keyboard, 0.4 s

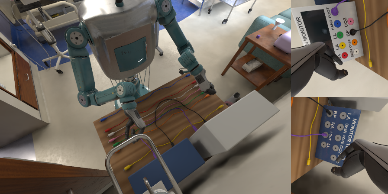R -85 615 143, -40 58 -71, 87 0 -50, 10, tips 15 29 124, 16 64 125, 6 43 74. L 345 614 401, 81 58 2, -3 0 100, 10, tips 15 -29 125, 15 -64 125, 7 -43 74. Base. Camera 1582, -3 86 51, 100 3 0

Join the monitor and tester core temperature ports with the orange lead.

R> a43 f18 s7 e16 x1 L> d10 f18 w25 q16
